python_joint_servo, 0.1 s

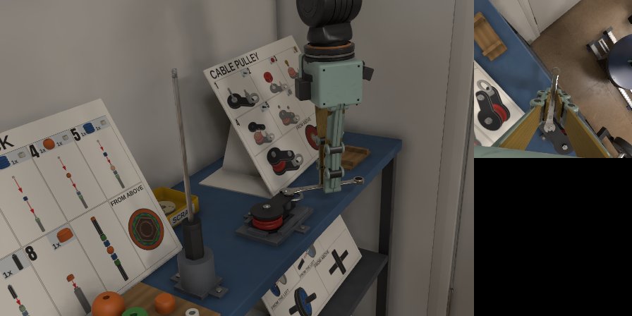R joints 29 42 112 -1 27 -73, 658 -343 61, -1 0 -100, -71 71 1, 12. Torso joints 47. Camera 272 506 495, 54 -75 -38, -83 -56 -7
arm.servo_j([0.498, 0.730, 1.946, -0.009, 0.472, -1.274])
arm.gripper.move(0.012)
torso.move(0.047)

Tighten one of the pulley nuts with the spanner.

arm.servo_j([0.498, 0.721, 1.970, 0.034, 0.479, -1.123])
arm.gripper.move(0.000)
